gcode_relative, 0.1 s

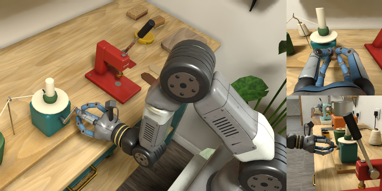R 101 -450 974, 2 -98 -21, -70 13 -70, 16, tips 0 -13 124, 13 0 123, 0 16 123, -17 0 124. Camera 501 -93 1618, -64 -31 -70, -59 78 20

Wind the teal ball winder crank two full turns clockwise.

G91 G1 X-2.6 Y0.1 Z-8.5 A0.0 B0.0 C0.0 S0.2
M100 (index) -1.6 -1.0 -0.6
